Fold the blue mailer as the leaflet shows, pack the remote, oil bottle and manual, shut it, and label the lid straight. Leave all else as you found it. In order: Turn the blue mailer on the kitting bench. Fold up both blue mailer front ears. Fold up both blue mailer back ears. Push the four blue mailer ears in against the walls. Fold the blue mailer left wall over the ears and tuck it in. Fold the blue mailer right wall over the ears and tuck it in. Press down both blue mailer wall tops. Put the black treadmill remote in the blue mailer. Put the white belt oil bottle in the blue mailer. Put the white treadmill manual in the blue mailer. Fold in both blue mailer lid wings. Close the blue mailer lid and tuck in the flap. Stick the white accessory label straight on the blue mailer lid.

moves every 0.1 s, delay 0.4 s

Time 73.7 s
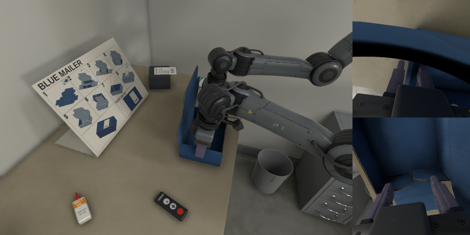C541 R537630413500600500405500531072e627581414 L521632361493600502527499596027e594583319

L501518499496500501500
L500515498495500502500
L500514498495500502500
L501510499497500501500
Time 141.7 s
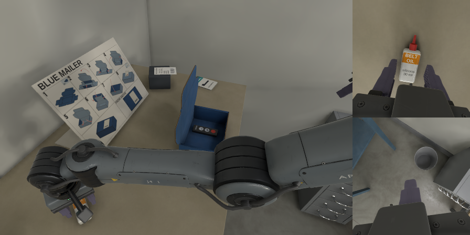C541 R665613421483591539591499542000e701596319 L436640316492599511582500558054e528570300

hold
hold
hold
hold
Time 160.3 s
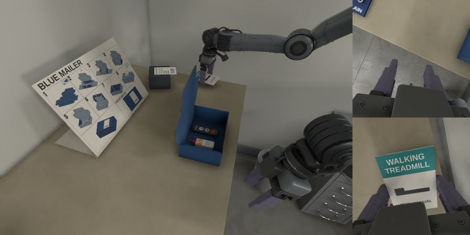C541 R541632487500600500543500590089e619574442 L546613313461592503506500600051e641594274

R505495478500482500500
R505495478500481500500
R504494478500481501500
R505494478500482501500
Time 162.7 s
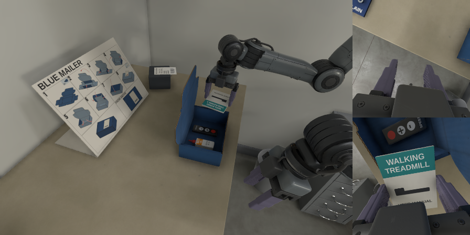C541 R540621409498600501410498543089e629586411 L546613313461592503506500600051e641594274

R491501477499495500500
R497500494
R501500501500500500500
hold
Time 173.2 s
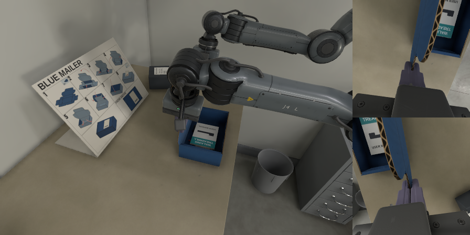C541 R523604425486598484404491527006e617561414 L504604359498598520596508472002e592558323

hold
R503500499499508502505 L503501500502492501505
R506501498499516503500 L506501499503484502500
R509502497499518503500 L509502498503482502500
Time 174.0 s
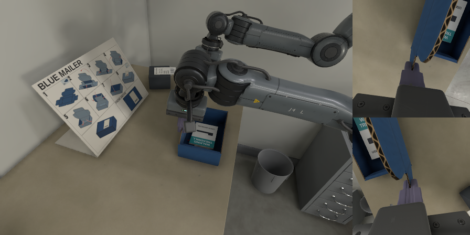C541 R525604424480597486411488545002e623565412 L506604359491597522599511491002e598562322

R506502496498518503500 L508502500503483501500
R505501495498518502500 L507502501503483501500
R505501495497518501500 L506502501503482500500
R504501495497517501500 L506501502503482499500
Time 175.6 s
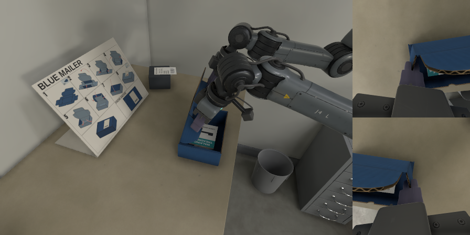C541 R531606416465593506503495600002e637573416 L516606362467593514551505586002e610571317

R500501495497517502500 L502501505504484500500
R504504495500510507500 L506505502505490506500
R510508496503504514500 L511508498505496513500e542517498
R515511495504501517500 L515511496505499517500e554519493
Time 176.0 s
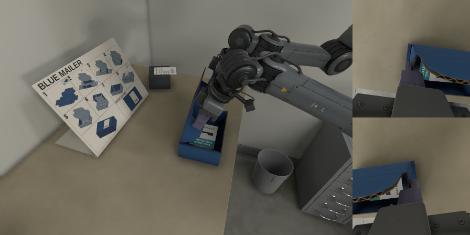C541 R531606413466593510530501595002e634571418 L517606365465593509525500597002e607569318

R514512496505500517500 L514512495505500517500e554516488
R512512496505500517500 L512513496505500517500e549513483
R511513497505500517500 L511513496505500517500e544509483
R510513497505500516500 L510514496505500517500
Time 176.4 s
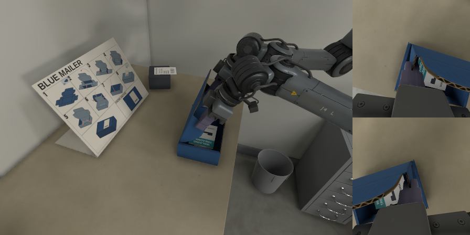C541 R535609411447583518539505592002e644576416 L521609364446583513517496599002e622575317

R509514498505500516500 L509514497505500517500
R508515498505500517500 L508515497505500518500
R507515498505500517500 L508516497505500518500
R506515498505500517500 L507516498505500517500
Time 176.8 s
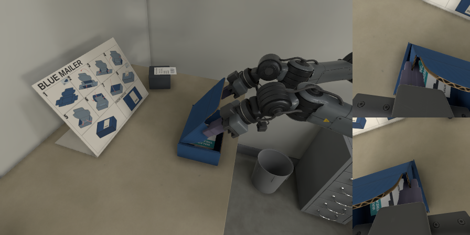C541 R538614410430567523537507593002e662580414 L525614363428567518518493598002e641579310

R505515498505500516500 L505515498505500516500
R503509499503500509500 L504509499503500510500
hold
R500500500499500500500 L500501500
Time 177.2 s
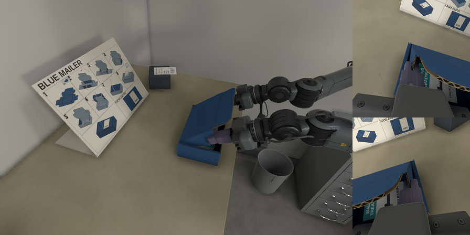C541 R542620409415544527535510593002e672580415 L528620362413544522520491597002e650579304

hold
R500500500500500500500
R500500500500500500540 L500501500500500500538
R500500500500500500540
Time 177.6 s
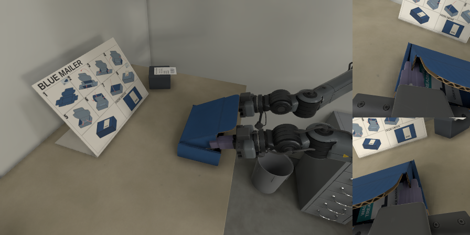C541 R542623409411536528534510594002e673580415 L529623362410536523521490597002e651579302

R500500500500500500540
R500499500500500500540
R500500499500500500528
hold
L500499501
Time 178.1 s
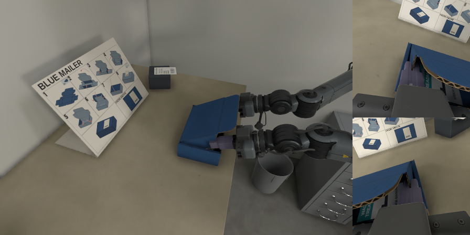C541 R542623409411536528534510594010e673580415 L529623362410536524521490597002e651579302

hold
hold
hold
R502499500 L501499499
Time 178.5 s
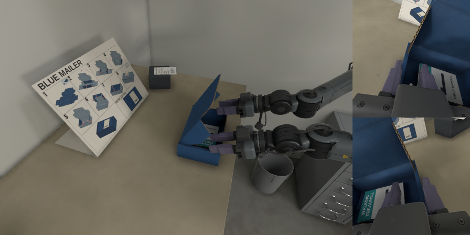C541 R542623409411536528534510594046e673580415 L529623362410536523521490597040e651579302

R509497499502499499500 L508497497498501501500
R517494497503498499500 L516494494496503501500
R521493497504497499500 L520493491496503501500
R521493501504497499500 L517493488496502501500
R519494513503498499500 L509494479497502501500
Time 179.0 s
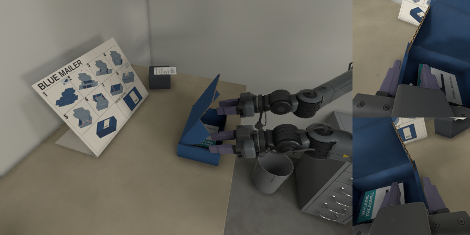C541 R543622409411536528533510594046e674580416 L529622362410536524521490597040e652579301

R518496525e519495524 L502495470
R518497530e519494528 L499497465
R516497529e517493525 L498497467
R510498518 L499498479
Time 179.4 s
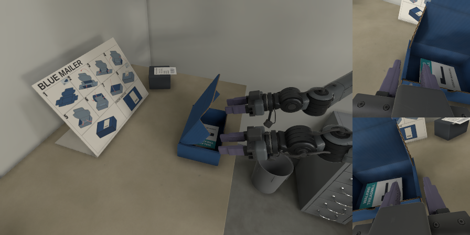C541 R553619411411536526530503595046e683579420 L537619355410536525526497597040e659578293

hold
hold
hold
hold
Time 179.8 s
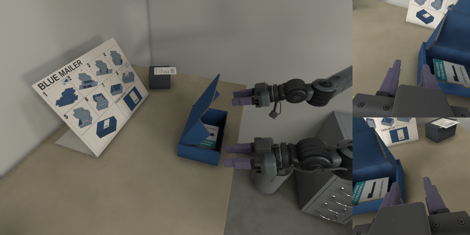C541 R560618422411536526529503596046e690576431 L537618342410536526526497596040e661577283

Re495499510
Re489498520
Re487497524
Re486496523
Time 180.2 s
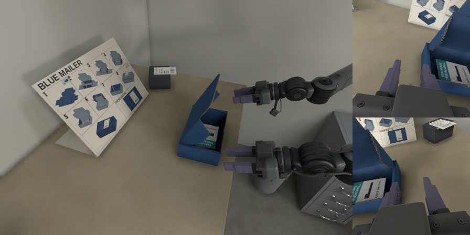C541 R559618422411536526529503596046e690576431 L537618342410536525526497596040e661577283

R500496500497502500506e489496517 L498500500498503499520
R499489499490504499500 L495501500495509497500
R498484497484506499500 L493501500492514496500
R499482497482507499500 L492501501491515496500
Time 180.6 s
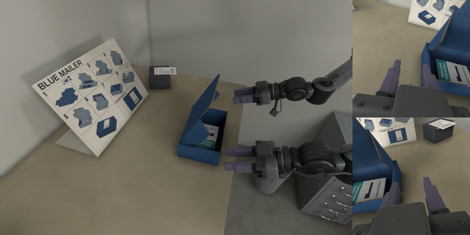C541 R560618422410536526529503596046e685575440 L537618342410536525526497596040e661577283

R500481498483507499500 L492500502492515496500
R499481498483507499500 L493500502492516495500
R499481497483508500500 L493501501491516495500
R499481498483508500500 L492501501491515495500
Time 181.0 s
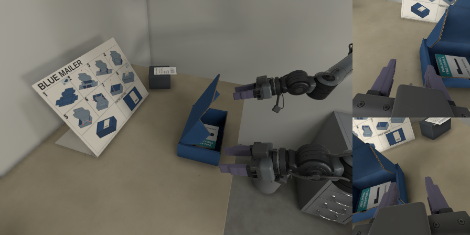C541 R559610421414544525539525589052e685575441 L534618343419545538546506589060e654577274

R499482498483507499500 L493501502492515495500
R499482498483507499500e498502496 L492501502492516496500
R498482497483507499500 L492501501491516496500
R497483495483507499500 L493501501491515495500
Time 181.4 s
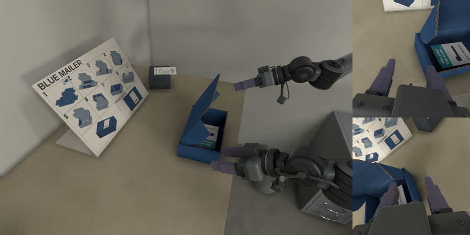C541 R559603420416550523548544576052e686576438 L531618343431555548563513576060e641574265

R496484493483507500500 L493500502492515495500
R494484492483507500500 L493501502492515495500
R493485490483507499500 L493501501491515495500
R491487488482507499500 L492501502491516495500
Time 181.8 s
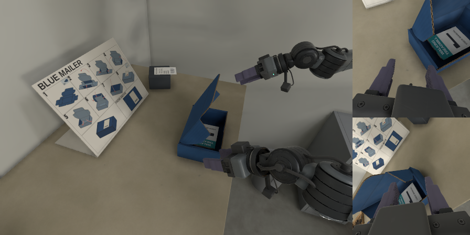C541 R558595418420557518556561556052e685577434 L527619344448566554580517557060e626571261

R489488485482507499500 L492500501491516495500
R487489482483507499500 L493500501491515495500
R485491480483507500500 L493501502492515495500
R485492480483507500500 L493501503492516495500
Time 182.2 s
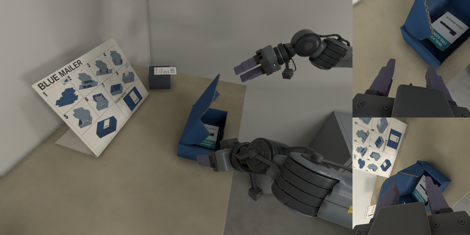C541 R555588413422562509562573528052e681579425 L524619345468577555594516531060e610567263

R485492479483507499500e482499470 L493501503491516496500
R482492479483507499500e481498475 L492501502491515496500
R480498483486506499500e483497474 L493502503491515495500
R480506489491503500500e486496479 L494502505491515495500
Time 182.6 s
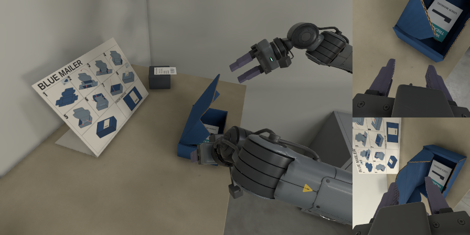C541 R549584405423564502564577504052e674580411 L521620345485585551599512509060e593560270

R480512494496501500500e488498491 L496504509492514496500
R480516497e488499499 L499507516493512497500
R484513498e491499499 L502509521495508498500
R493507500e496499498 L505510524
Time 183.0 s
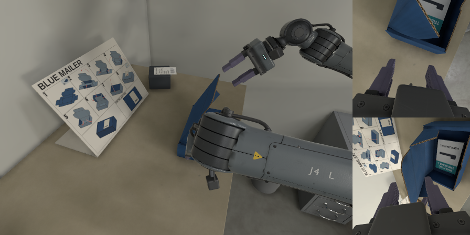C541 R540584398424565495565574483052e666579400 L518620347501591541599505485060e579550281

Re500500499 L506510520
L504505510
hold
hold
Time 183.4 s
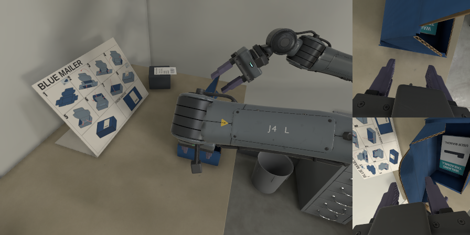C541 R534589397424565495565574482052e662578400 L518624356509594533596500472060e573544295

hold
R500500500499500500496 L501506502
L501511504
L501510503
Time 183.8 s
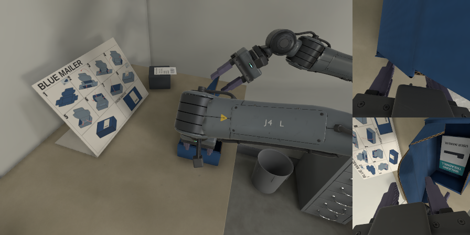C541 R534589397424565495565574482052e662578400 L519625358509594533596501472060e573545297

L500507501
R501501500501500500496 L499507500
R503502499 L499509499
R504503499500501500496 L500510499
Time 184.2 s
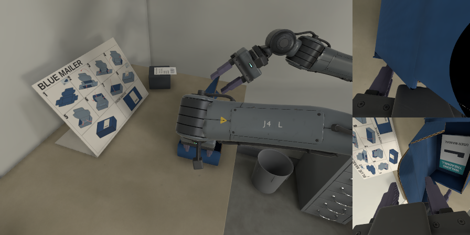C541 R534589397424565494565574481048e662578399 L519629359509594533596501472060e573545299

R503503499
R503503500500500500496
R503503500 L500509499498500501500
R503503500500500500496
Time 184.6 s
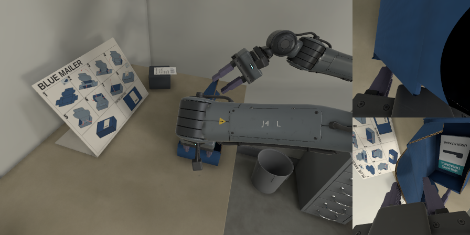C541 R535590396424565495564574481040e663578400 L519629359510593535596500472060e573544299

R504503499
R504503499500500500496
R503503499
R502502500500500499496
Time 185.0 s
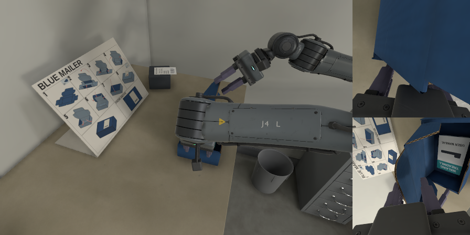C541 R536591396424564495564574481032e665578399 L519629359510593534596500472060e573544300

hold
R500501500500500500496
hold
R500501500500500500496
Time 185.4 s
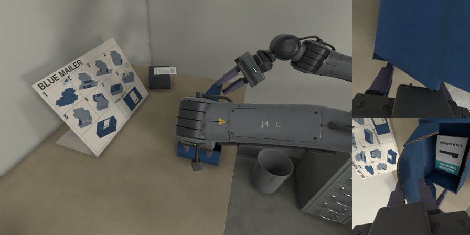C541 R537592396424565495564574481025e666579399 L519629359510593534596500472060e573544299

hold
R501501500500500499496
hold
R500501500500500500496
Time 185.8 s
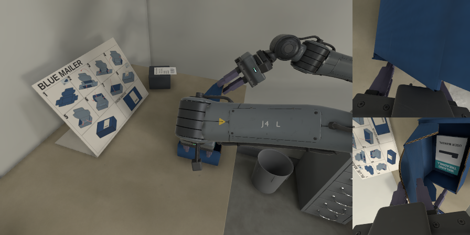C541 R537592396424564495564575481017e667579399 L519629359510593534596500472060e573544299

hold
R501502500500500499497
hold
R500502501500500500497
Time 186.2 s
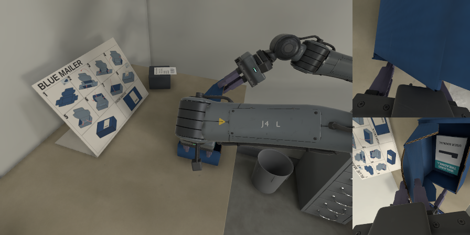C541 R537592396424564495564575481010e666579399 L519629359510593534596500472060e573544299

hold
hold
R504506499502500507500
R510512498504500514500
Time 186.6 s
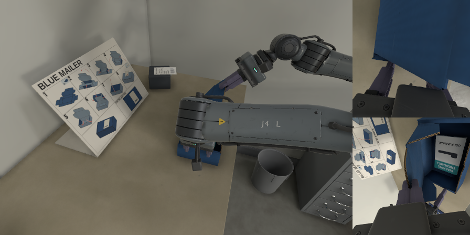C541 R538592395424565495565574482002e667579400 L519629359510593534596500472060e573544299

R515516496505500515506
R513515497505500515500
R511515498505500516500
R510517498505500516500
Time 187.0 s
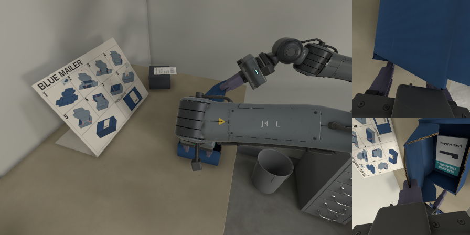C541 R540594395418557497557581483002e674579399 L519629359510593534596500472060e573544299

R510517498505500516500
R509518498505499515500
R508518498505499516500
R507519499505500517500
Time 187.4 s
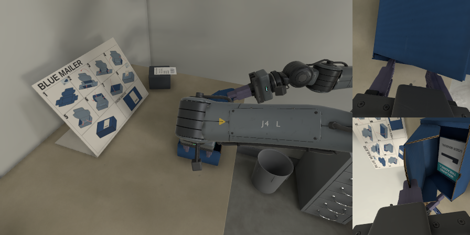C541 R546601393407537500536593489002e687578402 L519629359510593534596500472060e573544299

R506519499505500517500
R504518499505499517500
R502516500505499518500
R500512501506500518500
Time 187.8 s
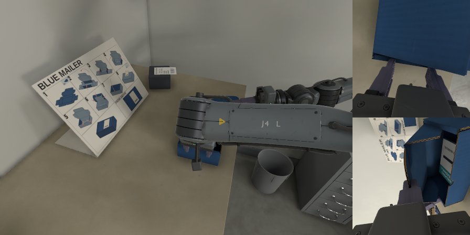C541 R551608392401513502512599496002e691577405 L519629359510593534596500472060e573544299

R497506501506500518500
R494500502506500518500
R489493504505500517500
R485488505505500517500
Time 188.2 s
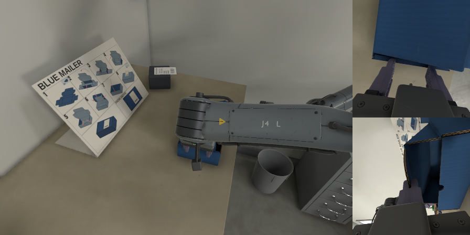C541 R553615391401486502486599504002e684579406 L519629359510593534596500472060e573544299

R483486506505500516500
R483487506504500515500
R485489505503500511500
R488490504
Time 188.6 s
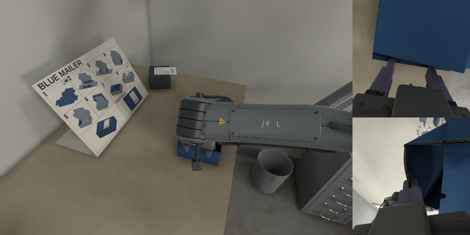C541 R550614392408460500460591511002e670580406 L519629359510593534596500472060e573544299

R493492502499500494500
R498493501496500486500
R500493500495500483500
R500492500495500482500e536501506
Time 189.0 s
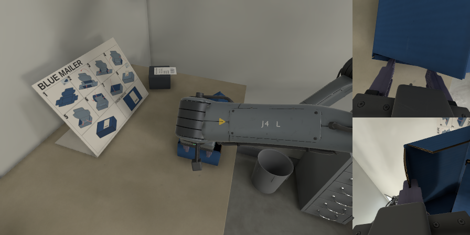C541 R544609394416446497446583515002e657578406 L519629359510593534596500472060e573544299

R500491500495500482500
R500492500495500483500
R499492501495500483500
R499492501495500483500
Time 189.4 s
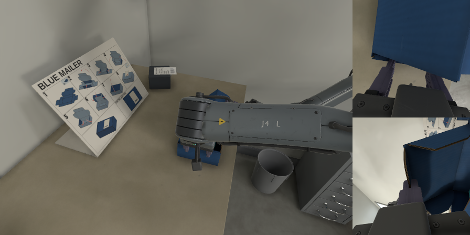C541 R544605394404472501472596508002e674580408 L519629359510593534596500472060e573544299

R499493501495500483500
R499493501495500484500
R500496500497500491500
R500499500499500498500
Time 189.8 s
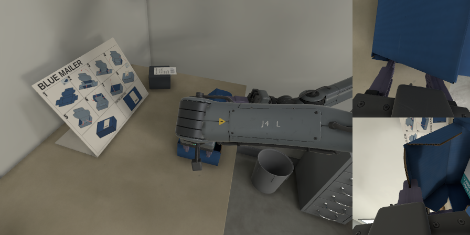C541 R543601394400500502500600500002e684579408 L519629359510593534596500472060e573544299

R500500500500500500500
hold
hold
R500500500500500500538
